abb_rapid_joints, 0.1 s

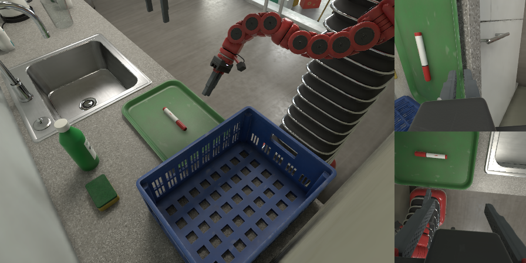R joints 74 38 -31 5 23 -39 -3, 603 -381 342, 0 0 -100, 0 -100 0, 80. L joints -86 10 19 18 -3 -31 -22, 516 -249 50, 62 0 -78, -78 0 -62, 11. Torso joints 846. Camera 969 286 709, -37 -49 -79, -78 63 -3
T_ROB_R: MoveAbsJ [74.2,37.7,-31.2,4.6,23.2,-39.2,-2.5], vmax, fine, tool0;
T_ROB_R: g_MoveTo 80.0;
T_ROB_L: MoveAbsJ [-85.7,10.3,19.2,17.8,-3.2,-30.8,-22.3], vmax, fine, tool0;
T_ROB_L: g_MoveTo 11.4;
Set_torso [846.2];

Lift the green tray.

T_ROB_R: MoveAbsJ [74.3,37.7,-31.3,4.6,23.2,-39.2,-2.5], vmax, fine, tool0;
T_ROB_L: MoveAbsJ [-85.7,10.3,19.1,17.9,-3.3,-30.9,-22.1], vmax, fine, tool0;
